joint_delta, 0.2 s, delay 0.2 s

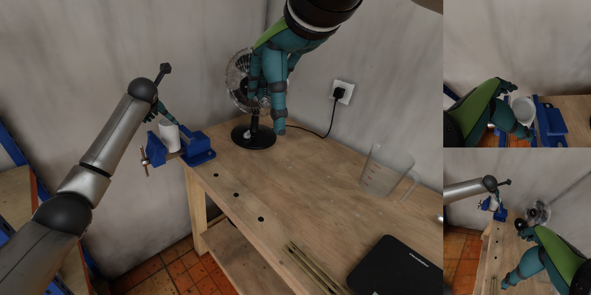R joints 116 25 -74 104 88 -92 62, 462 0 1309, 0 0 -100, 94 33 0, 96, tips 15 -12 123, 21 106 124, 4 106 125, -13 107 122, -28 104 102. L joints 62 23 -25 64 12 -78 82, 795 328 1077, 46 -30 -83, -48 -88 5, 96, tips 15 12 123, 21 -101 126, 4 -106 125, -13 -107 122, -27 -101 104. Camera 136 14 1467, 79 13 -59, 16 -99 0

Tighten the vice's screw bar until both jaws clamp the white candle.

L472513545573455415687499t500500500i500496499m500500500r500500500l499497498
